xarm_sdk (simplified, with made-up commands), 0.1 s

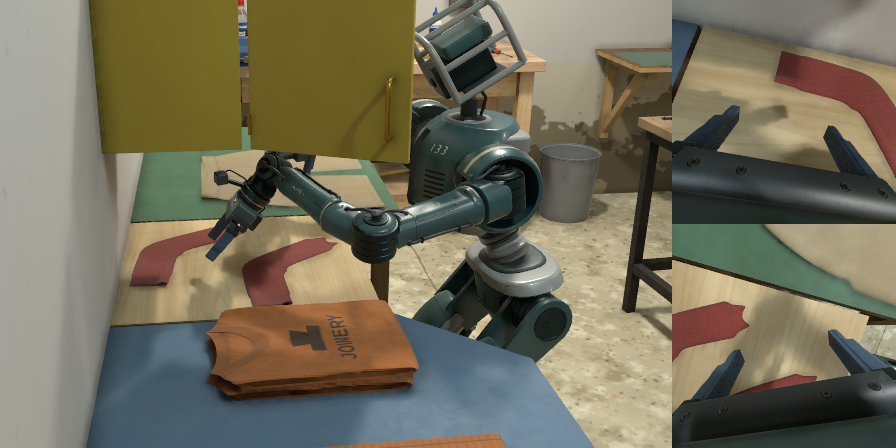R 399 -221 958, 12 -32 -94, -93 -37 0, 110. L 613 22 903, 63 -11 -77, -18 -98 -1, 110. Base. Camera 850 1780 1622, -26 -90 -36, -96 27 1
right.set_servo_cartesian([398.6, -221.1, 958.3, 179.9, -20.1, -68.4])
right.set_gripper_position(850)
left.set_servo_cartesian([613.4, 22.4, 903.5, -179.4, -39.6, -11.0])
left.set_gripper_position(850)
base.move(0.0, 0.0, 0.0)

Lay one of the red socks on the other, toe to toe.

right.set_servo_cartesian([421.8, -222.6, 944.3, 179.9, -20.1, -68.5])
right.set_gripper_position(657)
left.set_servo_cartesian([636.2, 21.1, 899.5, -179.3, -39.6, -11.0])
left.set_gripper_position(657)
base.move(-0.1, 0.0, 0.0)
